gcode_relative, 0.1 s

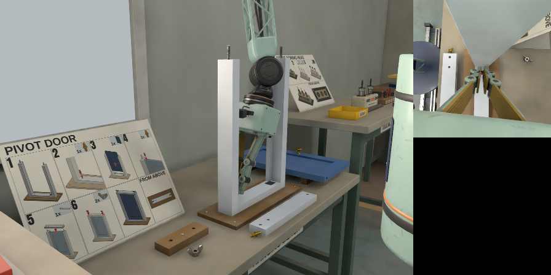R 555 -58 80, 4 34 -94, 99 -11 0, 6. Base. Camera -31 740 455, 64 -73 -23, -75 -66 -1

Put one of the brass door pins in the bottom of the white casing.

G91 G1 X-0.5 Y0.4 Z-2.7 A0.0 B0.0 C0.0 S0.4
